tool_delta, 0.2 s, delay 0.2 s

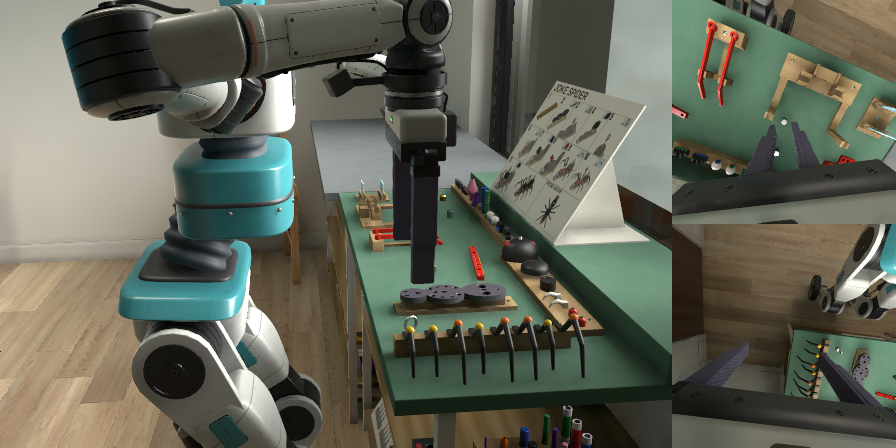R 82 272 728, 0 100 0, -5 0 100, 128. L 184 422 1526, 0 100 0, -56 0 83, 28. Base. Camera 497, -1 31 95, 100 2 0

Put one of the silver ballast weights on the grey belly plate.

R500500500 L500500525500500500500 B500500500
